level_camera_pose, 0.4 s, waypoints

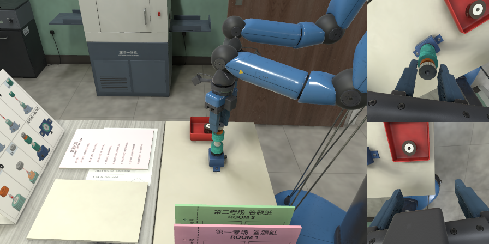R 163 575 981, 0 100 0, -12 0 99, 94. L 114 588 777, 0 100 0, 71 0 70, 38. Base. Camera 746, 0 60 80, 100 0 0
R541644495500600500488500599094 L529647444500600500571500570038 B500500500

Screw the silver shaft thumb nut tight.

L529647444500600500564500577000
